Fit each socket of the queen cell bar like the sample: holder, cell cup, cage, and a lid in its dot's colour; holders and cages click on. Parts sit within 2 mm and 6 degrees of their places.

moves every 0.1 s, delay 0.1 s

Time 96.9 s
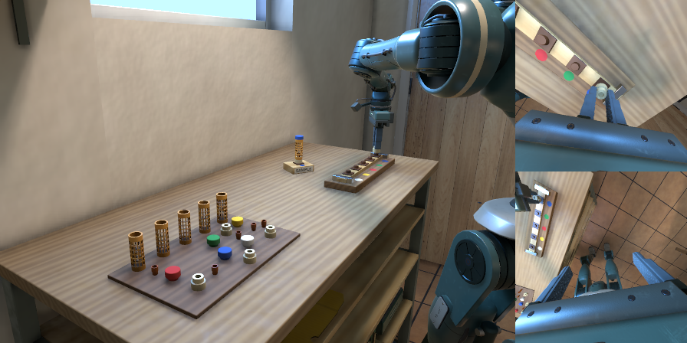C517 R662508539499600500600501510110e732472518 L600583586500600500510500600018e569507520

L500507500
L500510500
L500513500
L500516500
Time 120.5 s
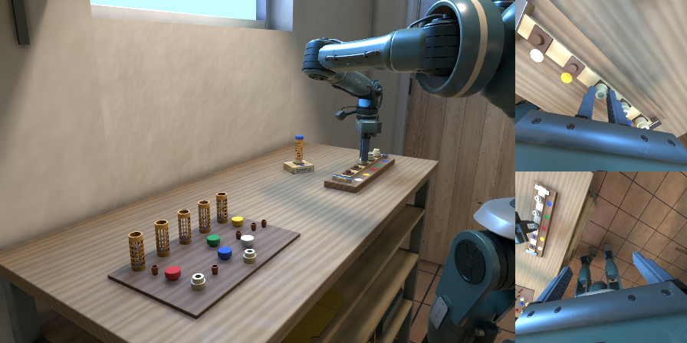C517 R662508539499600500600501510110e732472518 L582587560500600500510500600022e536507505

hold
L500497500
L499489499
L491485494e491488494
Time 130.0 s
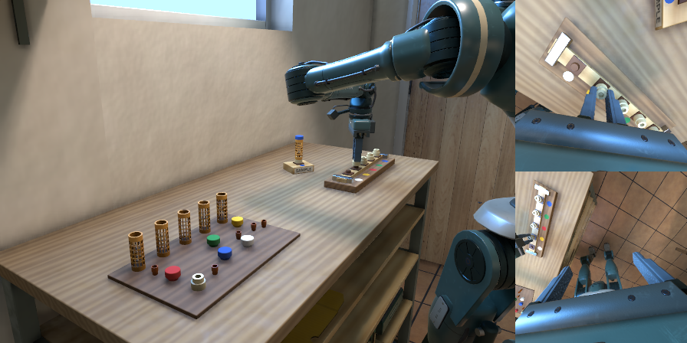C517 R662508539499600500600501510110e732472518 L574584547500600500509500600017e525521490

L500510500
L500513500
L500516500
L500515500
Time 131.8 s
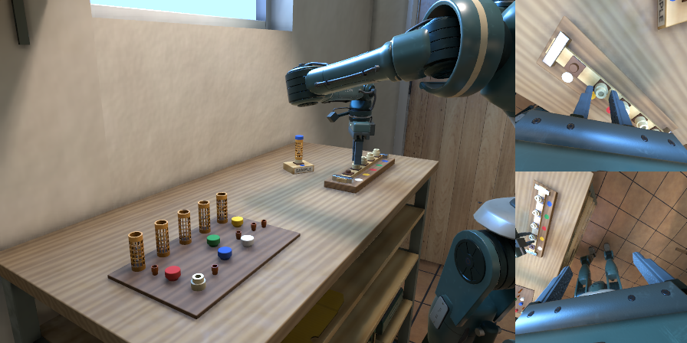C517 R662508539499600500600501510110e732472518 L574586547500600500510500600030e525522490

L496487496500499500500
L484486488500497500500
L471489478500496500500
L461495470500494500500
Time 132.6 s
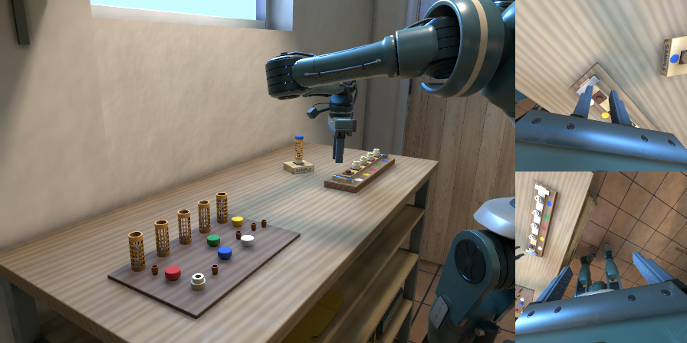C517 R662508539499600500600501510110e732472518 L554580531500600500498500600030e512515469

L459502461499494500500
L460502460499494500500
L461501459500493500500
L463501458500493500500
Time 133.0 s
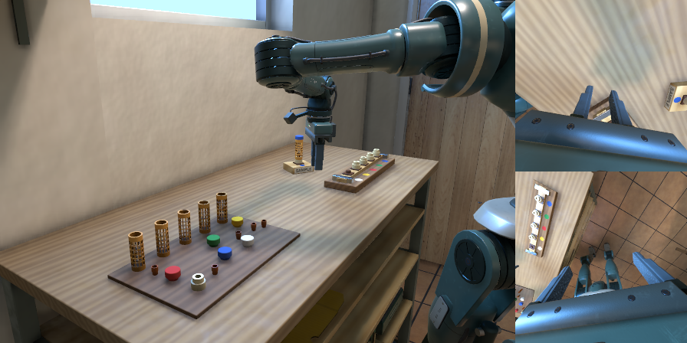C517 R662508539499600500600501510110e732472518 L536581515500600500489500599030e506506449

L463502457500493501500
L464502457500493500500
L465502456499493500500e509477462
L466501455499493500500e512480463
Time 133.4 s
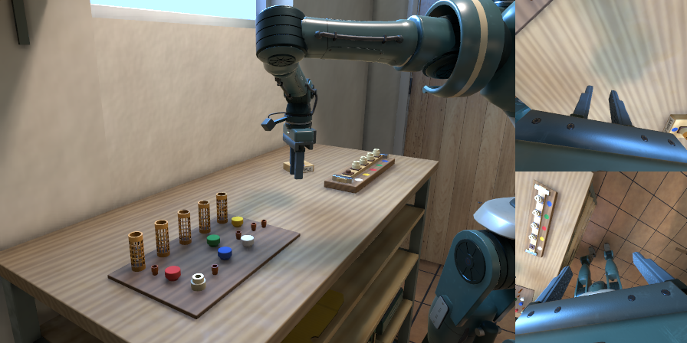C517 R662508539499600500600501510110e732472518 L523582500500600501480499598030e507494430

L467501455500493500500
L468502453500493500500
L470501453500493500500
L471502452500493500500
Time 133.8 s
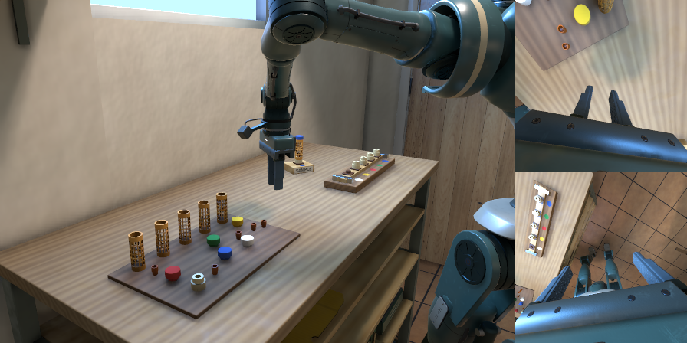C517 R662508539499600500600501510110e732472518 L507582478500600500469500595030e513486415

L472502451500493500500e516488475
L473502450500494500500e516491477
L475501450500493500500e516493478
L476501449499493500500e515495481
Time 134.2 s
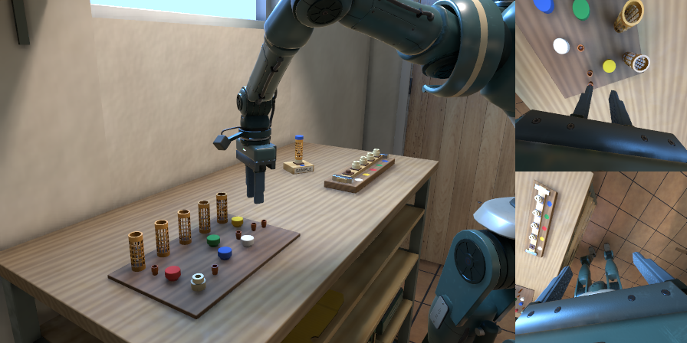C517 R662508539499600500600501510110e732472518 L494583458500600501460500592030e520480405

L477502449500493501500e514498482
L478502448500493501500e514501482
L479501447500493500500e513504482
L481501447499493500500e512506484
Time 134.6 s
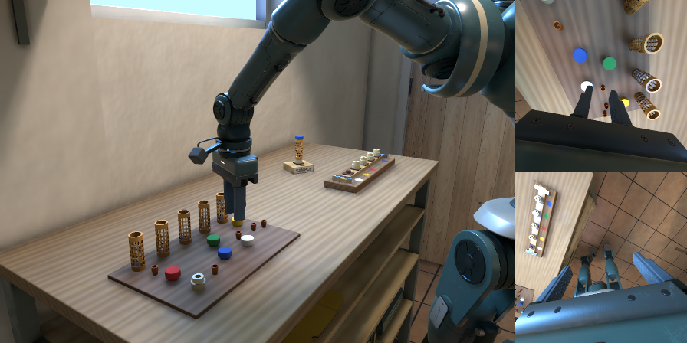C517 R662508539499600500600501510110e732472518 L484584436500600501450499587030e526479397

L482502447500493500500
L484502446500493500500
L485503447500494500500
L487507454499494500500
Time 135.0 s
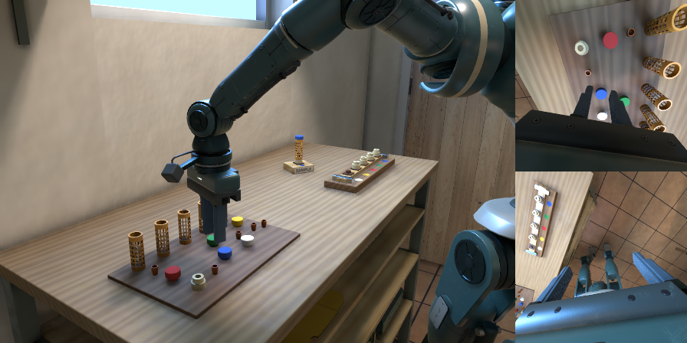C517 R662508539499600500600501510110e732472518 L477584414500600501442500581030e531482390

L490510463499495500500
L494511478
L498510491
L499506498
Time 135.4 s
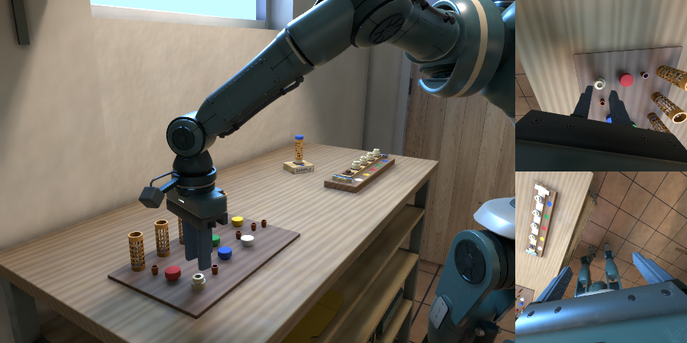C517 R662508539499600500600501510110e732472518 L472587399500600500437500577030e532488387

L500502500
hold
hold
L500507500
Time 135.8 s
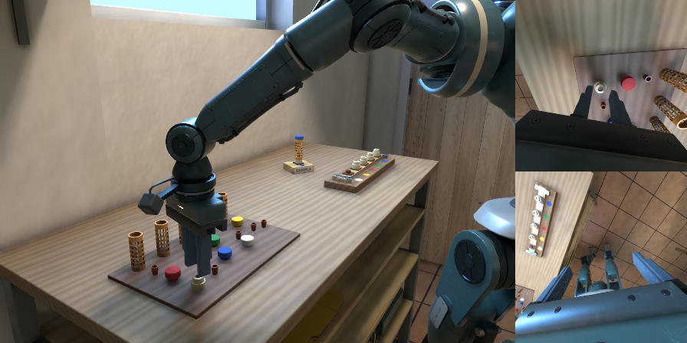C517 R662508539499600500600501510110e732472518 L472589398500600500437500578030e532489387

L500513500
L500513500
L500508500
L500504500
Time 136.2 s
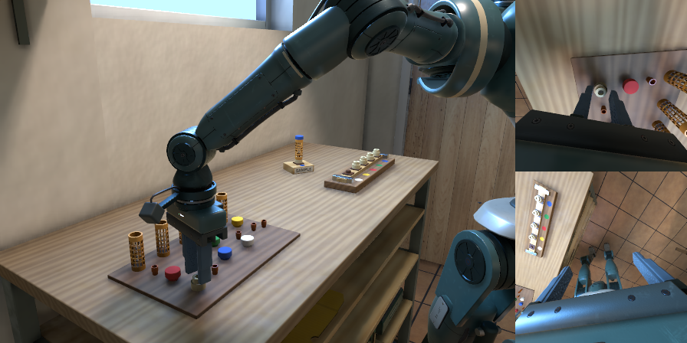C517 R662508539499600500600501510110e732472518 L472593397500600500437500577030e531491388

hold
hold
L500500500500499500485
hold
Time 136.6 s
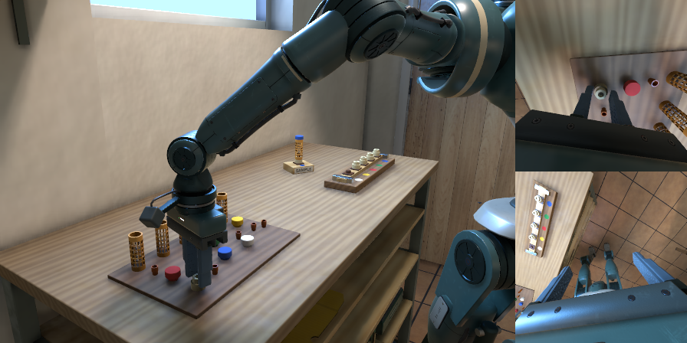C517 R662508539499600500600501510110e732472518 L472594397500600500437500578030e531492388

hold
hold
hold
hold
L500492502500501500500
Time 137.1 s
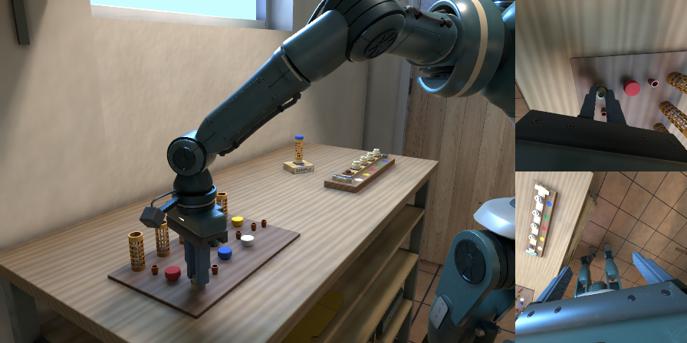C517 R662508539499600500600501510110e732472518 L472594397500600500436500577018e530492388

L501483507500502500500
L504480521500503500500e503485500
L508483536500505500500
L510489547500507500500
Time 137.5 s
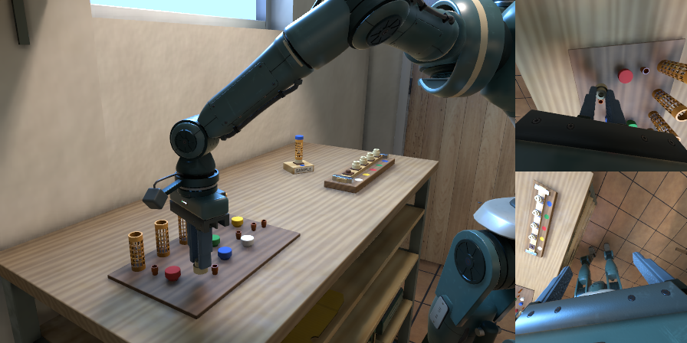C517 R662508539499600500600501510110e732472518 L473589401500600500438500579018e531488388

L512494553500508500500
L514496555500507500500
L516497554500507500500e489492515
L518497553501507500500
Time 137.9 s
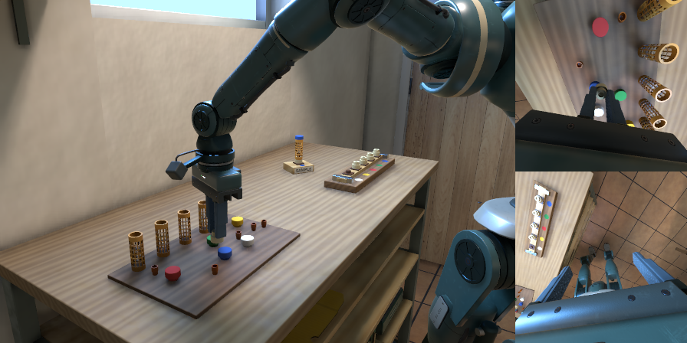C517 R662508539500600500600500510110e732472518 L479585425500600499447500585018e528481393

L519497553501508500500
L520497552500508500500
L522497552500507500500e486502519
L523497550500507500500e487505517
